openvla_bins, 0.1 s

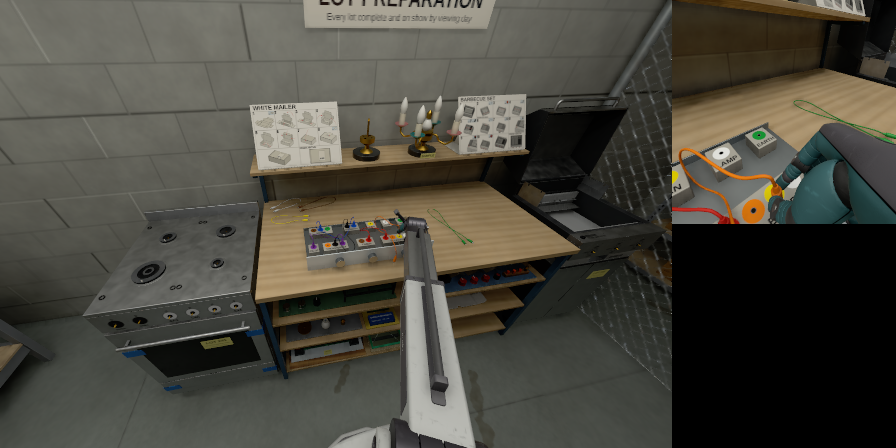R 305 31 1139, -36 40 85, 76 -40 51, 0, tips 14 38 122, 16 59 122, 7 33 71, -8 29 64, -17 31 57. Base. Camera 825, 0 -79 -61

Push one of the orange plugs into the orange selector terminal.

128 128 128 128 128 128 0 128 128 128 128 128 128 128 128 128 128 128 128 128 128 128 128 128 128
